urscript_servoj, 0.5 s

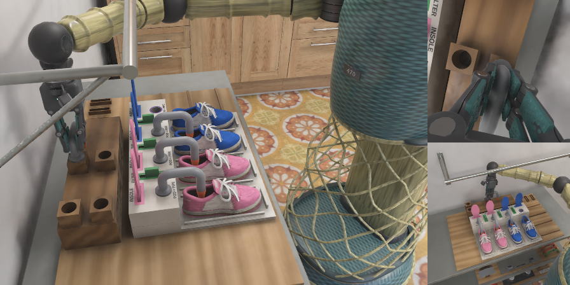R joints 87 32 101 74 -90 -89 -29, 925 -145 152, 6 17 -98, 94 -33 0, 20. Torso joints 562. Base. Camera 971 645 721, -37 -69 -63, -88 47 0
servoj([1.5197, 0.5627, 1.7642, 1.2894, -1.5670, -1.5612, -0.5093])
rq_move(210)
set_torso([0.562])
set_base([0.000, 0.000, 0.0000])

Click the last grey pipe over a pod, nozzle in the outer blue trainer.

servoj([1.5434, 0.5868, 1.7790, 1.3324, -1.5781, -1.5641, -0.4308])
rq_move(233)
set_torso([0.559])
set_base([0.000, 0.000, 0.0002])
